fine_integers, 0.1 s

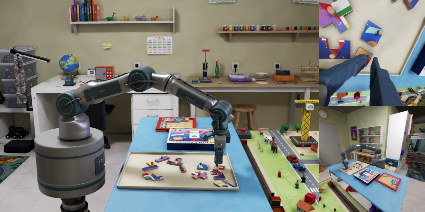R 749 -100 847, -3 27 -96, -7 96 27, 15. Base. Camera 754 -1665 1475, -17 96 -24, 99 17 -1
74937,-9959,84679,1142,-30935,-4290,1456,0,0,0

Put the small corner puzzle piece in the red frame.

74937,-9821,84628,1134,-30937,-4287,1456,0,5,1
